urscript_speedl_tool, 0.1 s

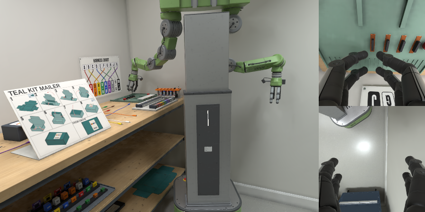R 760 333 1510, 0 100 0, 51 0 86, 126, tips 18 -74 147, 18 74 147, -18 74 147, -18 -74 147. L -265 298 2053, -23 97 11, -44 0 -90, 15, tips 18 16 147, 18 -15 147, -18 -16 147, -18 16 147. Base. Camera 370, -1 22 98, 100 5 0

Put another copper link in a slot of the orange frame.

speedl(in_tool([0.000, 0.000, 0.000, 0.00, 0.00, 0.00]), a=5) # right
rq_move(0) # right
set_thumb([0.000, 0.000, 0.000]) # right
set_index([0.000, 0.000, 0.000]) # right
set_middle([0.000, 0.000, 0.000]) # right
set_ring([0.000, 0.000, 0.000]) # right
speedl(in_tool([0.016, -0.001, 0.064, 0.00, 0.00, 0.00]), a=5) # left
rq_move(224) # left
set_thumb([0.000, 0.000, 0.000]) # left
set_index([0.000, 0.000, 0.000]) # left
set_middle([0.000, 0.000, 0.000]) # left
set_ring([0.000, 0.000, 0.000]) # left
set_base([0.000, 0.000, 0.00])
